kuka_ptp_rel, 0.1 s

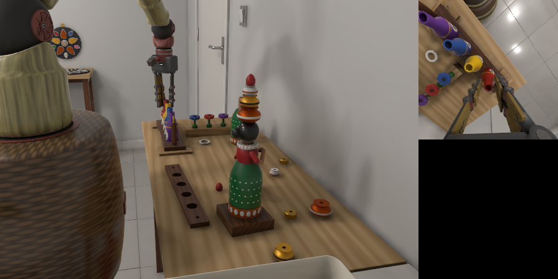R joints -64 43 25 62 0 48 11, 354 656 115, 1 1 -100, -79 61 0, 33. Torso joints 254. Camera 238 -721 450, 19 92 -34, 98 -20 1

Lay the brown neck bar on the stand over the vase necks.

GRIP(36.4)
